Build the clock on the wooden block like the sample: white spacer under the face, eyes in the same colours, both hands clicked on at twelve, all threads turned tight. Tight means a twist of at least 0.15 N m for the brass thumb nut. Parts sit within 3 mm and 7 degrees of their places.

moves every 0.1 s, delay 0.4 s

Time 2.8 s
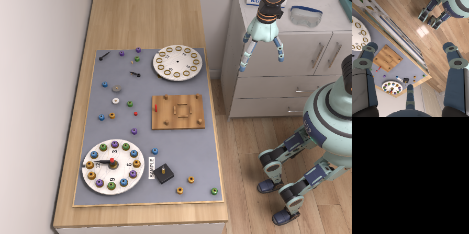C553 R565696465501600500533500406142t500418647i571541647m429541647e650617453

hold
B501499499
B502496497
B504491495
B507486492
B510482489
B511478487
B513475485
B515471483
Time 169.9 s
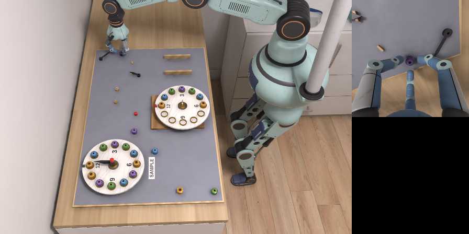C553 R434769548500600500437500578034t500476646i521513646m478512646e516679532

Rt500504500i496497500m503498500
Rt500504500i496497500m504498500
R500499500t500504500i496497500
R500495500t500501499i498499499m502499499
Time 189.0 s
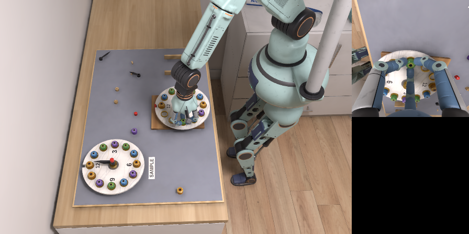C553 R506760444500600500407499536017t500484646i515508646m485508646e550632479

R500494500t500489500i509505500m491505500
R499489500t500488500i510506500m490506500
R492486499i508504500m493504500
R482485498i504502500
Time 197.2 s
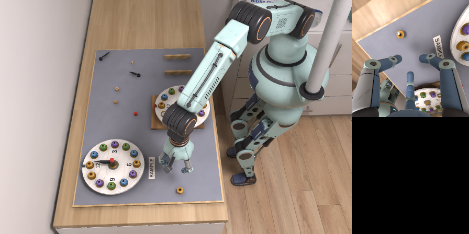C553 R501752390500600500437499578044t500471646i526515646m474515646e550656453

hold
hold
hold
hold
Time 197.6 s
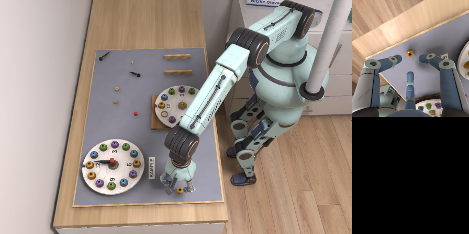C553 R502759377500600500437500578044t500471646i526515646m474515646e551671445

R500509500t500504500i497498500m503498500
R500517500
R500522500i497498500m503498500
R499522500t500504500i497498500m503498500
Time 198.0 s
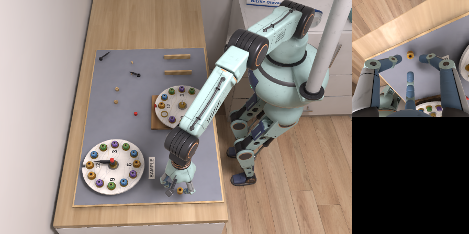C553 R502759377500600500437500578044t500471646i526515646m474515646e551671445

R500518500i497498501m503498501
R500510500t500504500i497498500m503498500
R500505500t500504500i496498500m504498500
Ri495498500m505498500
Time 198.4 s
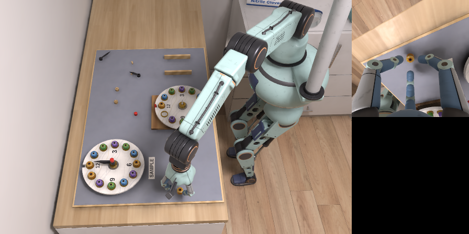C553 R502765377500600500437500578037t500474646i523513646m476514646e550675444

Rt500504500i496498500m504498500
Rt500504500i496498500m504498500
Ri496497500m504497500
R500499500t500504500i496497500m504497500
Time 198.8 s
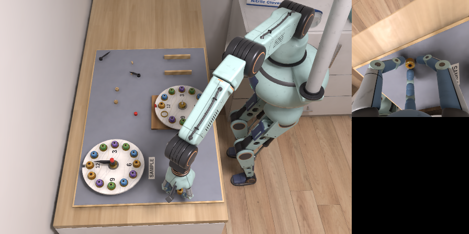C553 R502771377500600500437500578029t500479646i520511646m480512647e550678443

R500495500t500501500i498499499m502499499
R500490500t500504498i494497497m506497497
R500483501t500507496i490495494m510495494
R499477505500501500500t500508496i489494494m511494494
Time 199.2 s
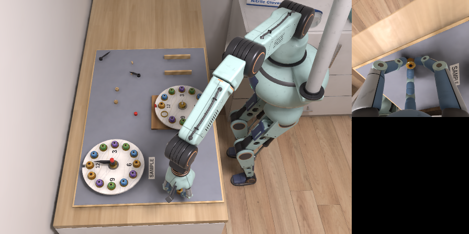C553 R502771377500600500437500578020t500483646i516509647m484509647e550678443

R497470515500503500500
R495468527500505500500
R491473538500508500500
R489483547501509499500
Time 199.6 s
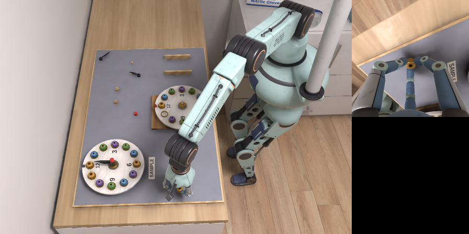C553 R502767377500600500437500578018t500484646i515509646m485509647e550675444

R489493550501510499500
R489498550500510500500
R489499551500510500500
R489499551501510500500
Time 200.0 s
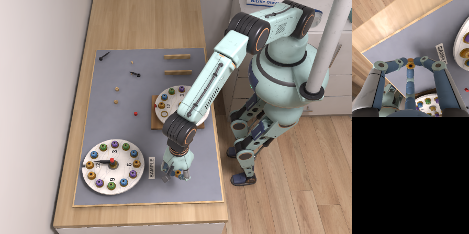C553 R500754388499600499443500582017t500484646i514508646m485508646e550659452

R488500551501510500500
R489500550501510500500
R489500551501511499500
R489501551500510499500
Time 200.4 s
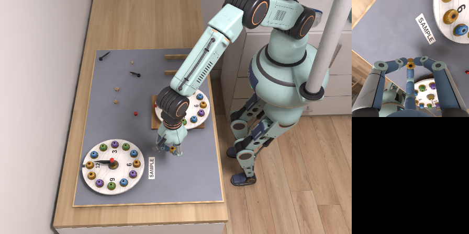C553 R495752410500600499456501590017t500484646i514508646m485508646e548646464

R489504548500509500500
R490506543501509500500
R493509530501506500500
R496511518501503500500
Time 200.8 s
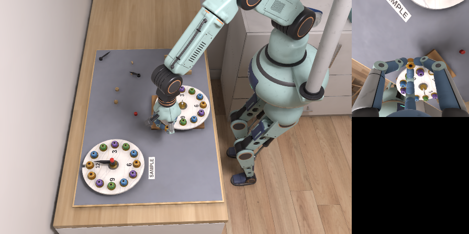C553 R490752433500600500471500596017t500484646i514508646m485508646e546638476

R499507508
R500502502500501500500
hold
hold
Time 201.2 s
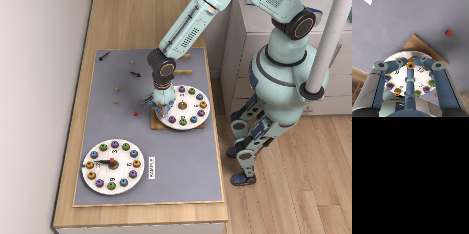C553 R486755451500600499483501599017t500484646i514508646m485508646e543636484

hold
R500503500
R501505500
R502506501
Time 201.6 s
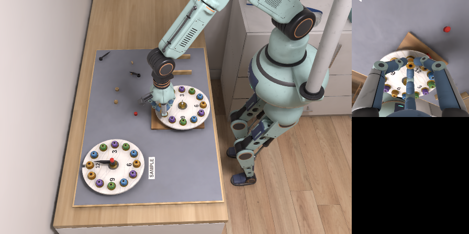C553 R486757453500600500485500599017t500484646i514508646m485508646e542636485

R502506501
R502505501
R502504501
R501503501
R501504500
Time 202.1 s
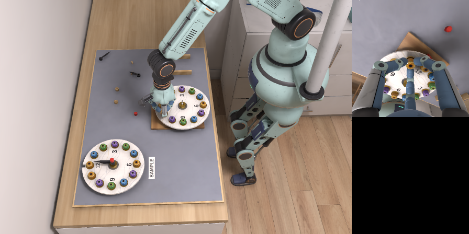C553 R486758453500600500485500599017t500484646i514508646m485508646e542637485

hold
R500501499
hold
hold
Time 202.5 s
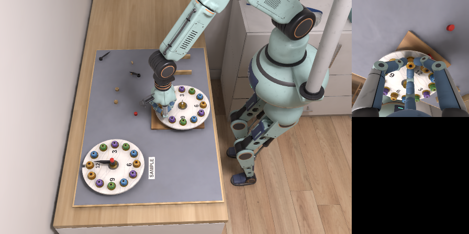C553 R487760453500600500485500599017t500484646i514508646m485508646e542637485

Rt500503499i495497498m505497498
Rt500499500i500499500m501500500
Rt500498500i502501500m498501500
Rt500496500i503502500m496502500
Rt500494500i505503500m495503500
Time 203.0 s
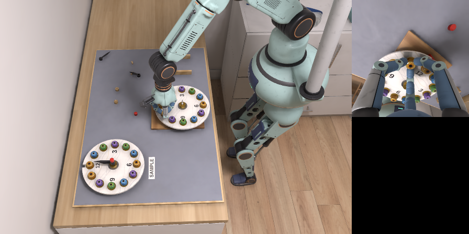C553 R487761453500600500485500599017t500484646i514508646m485509646e541638484

hold
hold
Rt500498501
R500497500
